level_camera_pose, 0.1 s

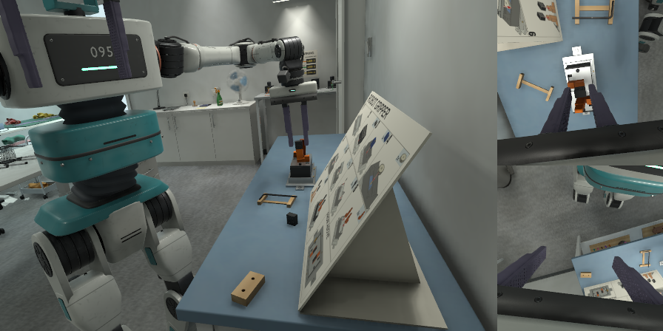R -261 -11 492, 0 100 0, 62 0 78, 128. L 126 229 861, 5 100 -1, -97 5 23, 33. Base. Camera 351, -3 32 95, 99 10 0
R435497373500600500562500578128 L532557465505600499403505523033 B500500500

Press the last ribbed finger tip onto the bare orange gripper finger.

L531554463504600499404505528033
